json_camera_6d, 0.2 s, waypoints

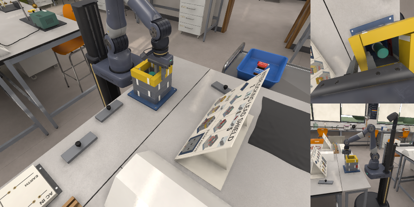R 24 -133 808, 2 70 72, -79 -43 44, 25. Base. Camera 644, -3 -70 -72
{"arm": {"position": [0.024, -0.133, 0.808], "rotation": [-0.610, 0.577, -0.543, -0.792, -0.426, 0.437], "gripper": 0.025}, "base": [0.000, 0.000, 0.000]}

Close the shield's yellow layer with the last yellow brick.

{"arm": {"position": [0.024, -0.132, 0.810], "rotation": [-0.610, 0.576, -0.544, -0.792, -0.426, 0.437], "gripper": 0.040}, "base": [0.000, 0.000, 0.000]}
